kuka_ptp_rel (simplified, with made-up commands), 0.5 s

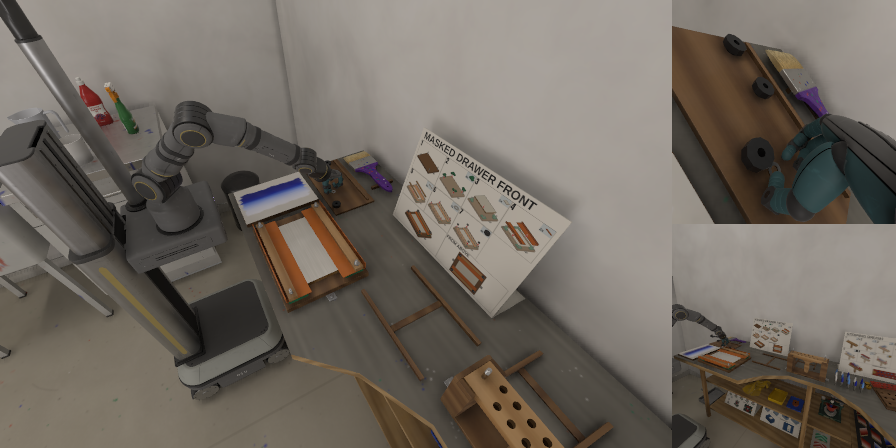R joints 42 40 30 96 14 17 -51, 574 -99 13, 2 1 -100, 97 26 2, 9, tips 14 24 90, 15 54 92, 5 37 62. Torso joints 512. Base. Camera 228 -887 703, 28 65 -71, 89 -45 -5

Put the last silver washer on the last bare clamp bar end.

PTP_REL {A1 0.00, A2 0.08, A3 0.00, A4 -0.06, A5 -0.04, A6 -0.02, A7 0.00}
GRIP(2.4)
SET_thumb({thumb_x 0.0, thumb_y 5.2, thumb_z -0.1})
SET_index({index_x 0.1, index_y -5.2, index_z -0.3})
